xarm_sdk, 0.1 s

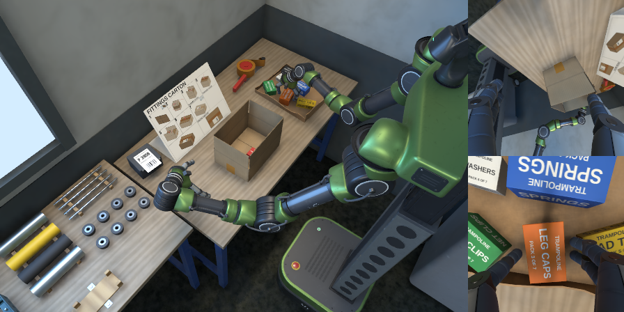R 642 -437 41, 2 -15 -99, -99 -17 0, 74, tips 0 -46 145, 12 45 147, -12 45 147. L 587 354 251, -13 -62 -78, 84 -49 25, 126, tips 0 75 146, 12 -74 147, -12 -74 146. Base. Camera 77 825 1368, 34 -47 -82, -80 -60 1
right.set_servo_cartesian([642.1, -437.1, 40.7, 179.8, -8.9, -80.2])
right.set_gripper_position(499)
right.move_thumb(0.0, -46.3, 145.1)
right.move_index(11.5, 44.8, 146.7)
right.move_middle(-11.5, 44.7, 146.6)
left.set_servo_cartesian([586.7, 354.3, 251.2, 162.2, 35.3, 49.3])
left.set_gripper_position(850)
left.move_thumb(0.0, 75.2, 145.6)
left.move_index(11.5, -74.1, 146.5)
left.move_middle(-11.5, -74.1, 146.4)
base.move(0.0, 0.0, 0.0)

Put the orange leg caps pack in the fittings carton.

right.set_servo_cartesian([642.1, -437.0, 38.6, 179.9, -9.0, -80.2])
right.move_thumb(0.0, -46.6, 145.1)
right.move_index(11.5, 45.4, 146.7)
right.move_middle(-11.5, 45.1, 146.6)
left.set_servo_cartesian([586.7, 354.2, 251.2, 162.3, 35.3, 49.3])
left.move_index(11.5, -74.0, 146.6)
left.move_middle(-11.5, -74.0, 146.4)
base.move(0.1, 0.0, 0.0)
